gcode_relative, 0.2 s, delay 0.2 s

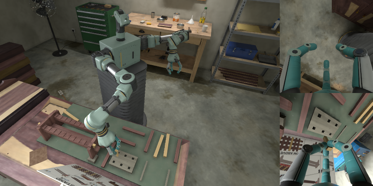R 555 -490 165, 34 14 -93, 85 38 37, 4, tips 0 -5 145, 11 5 146, -12 5 146. L 386 240 273, 26 -5 -97, -14 -99 2, 59, tips 0 37 146, 33 -19 147, -33 -19 147. Base. Camera 934 -697 969, -52 53 -67, 70 72 3

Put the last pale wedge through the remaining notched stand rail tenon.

T1 G91 G1 X-49.6 Y-13.8 Z26.0 A0.1 B-0.3 C0.0 S0.0
T1 M100 (index) -0.6 0.3 -0.9
T2 G91 G1 X0.0 Y0.0 Z0.0 A0.0 B0.0 C0.0 S59.7
